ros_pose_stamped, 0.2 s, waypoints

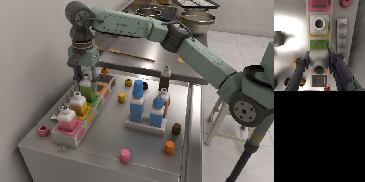R 782 29 113, 0 0 -100, 100 1 0, 41. Base. Camera 466 581 538, 19 -79 -58, -96 -26 5
pose: {position: {x: 0.7822, y: 0.0295, z: 0.1131}, orientation: {x: -0.704, y: -0.710, z: 0.001, w: 0.000}}
gripper: {position: 0.0411}
base: {forward: 0.0000, left: 0.0000, turn_left: 0.000}

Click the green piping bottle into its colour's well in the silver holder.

pose: {position: {x: 0.7821, y: 0.0295, z: 0.0991}, orientation: {x: -0.705, y: -0.710, z: 0.001, w: 0.001}}
gripper: {position: 0.0303}
base: {forward: 0.0000, left: 0.0001, turn_left: 0.000}
